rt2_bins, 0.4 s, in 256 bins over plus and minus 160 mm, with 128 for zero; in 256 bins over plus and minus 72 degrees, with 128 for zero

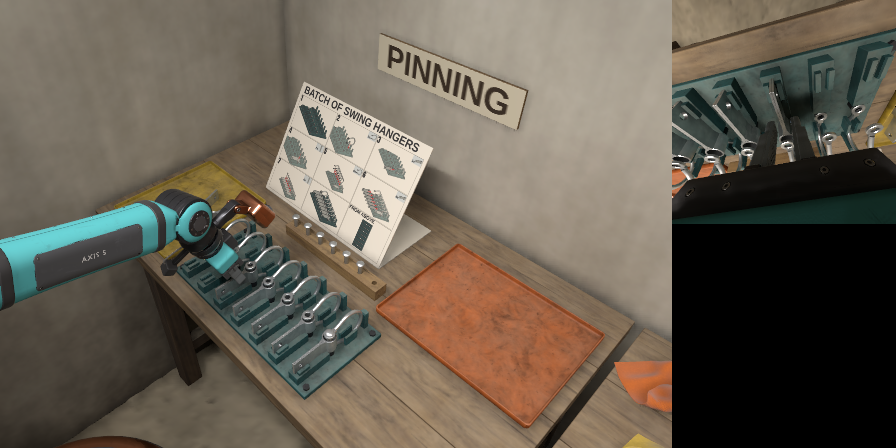R 519 156 73, 37 6 -93, -17 99 -1, 20. Base. Camera 258 -609 900, 42 62 -66, 83 -56 0

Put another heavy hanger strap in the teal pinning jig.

0 142 164 150 127 134 129 208 128 128 128
